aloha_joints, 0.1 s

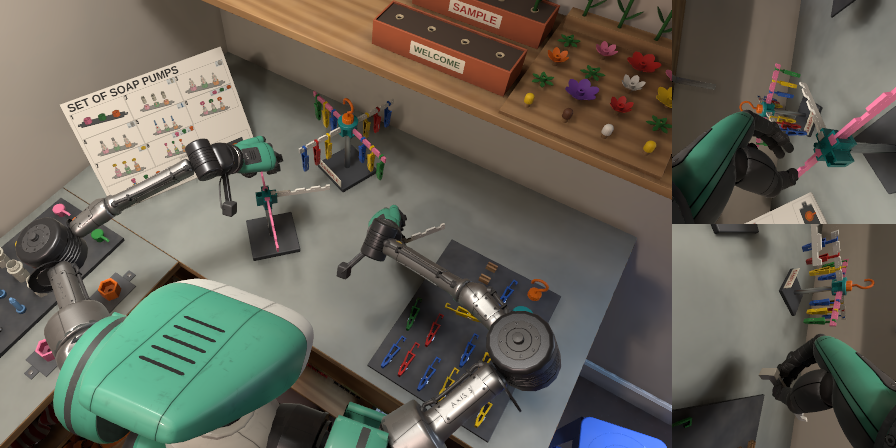R joints 131 40 -120 111 62 -59 25, 585 -137 149, 32 -50 -81, 72 68 -13, 0, tips 15 39 124, 23 54 126, 7 53 125, -10 42 56, -22 42 51. L joints 95 59 -69 108 66 -62 -10, 617 206 221, 44 28 -85, -62 78 -6, 20, tips 15 -29 125, 23 -64 125, 6 -64 125, -10 -40 66, -21 -39 60. Torso joints 179. Base. Camera -103 -246 1181, 54 20 -82, 35 -94 0
[1.659, 1.027, -1.200, 1.878, 1.151, -1.087, -0.176, 0.21, 0.015, -0.029, 0.125, 0.023, -0.064, 0.125, 0.006, -0.064, 0.125, -0.010, -0.040, 0.066, -0.021, -0.039, 0.060, 2.286, 0.698, -2.089, 1.940, 1.083, -1.025, 0.434, 0.00, 0.015, 0.039, 0.124, 0.023, 0.054, 0.126, 0.007, 0.053, 0.125, -0.010, 0.042, 0.056, -0.022, 0.042, 0.051, 0.179, 0.000, 0.000, 0.000]

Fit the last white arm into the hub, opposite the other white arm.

[1.676, 1.029, -1.219, 1.877, 1.157, -1.081, -0.173, 0.21, 0.015, -0.029, 0.125, 0.023, -0.064, 0.125, 0.006, -0.064, 0.125, -0.010, -0.040, 0.065, -0.021, -0.039, 0.060, 2.347, 0.707, -2.043, 1.988, 1.305, -0.886, 0.042, 0.00, 0.017, 0.057, 0.118, 0.021, 0.045, 0.122, 0.006, 0.044, 0.121, -0.011, 0.043, 0.056, -0.021, 0.042, 0.051, 0.179, 0.000, 0.000, 0.000]
